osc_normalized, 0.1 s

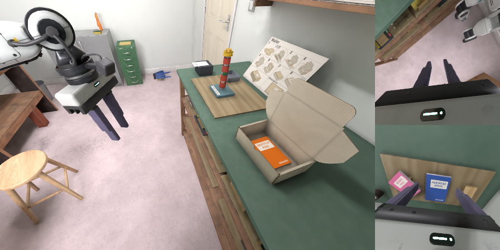R 3 -700 83, -20 -5 -98, 24 -97 0, 124. L 466 188 222, 1 -13 -99, -97 25 -5, 40. Base. Camera 152 -3 538, 72 -3 -69, -3 -100 0

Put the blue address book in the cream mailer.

[0.002, -0.001, -0.050, 0.000, 0.000, 0.000, -0.93, 0.000, 0.000, 0.000, 0.000, 0.000, 0.000, 0.38, 0.000, 0.000, 0.000]
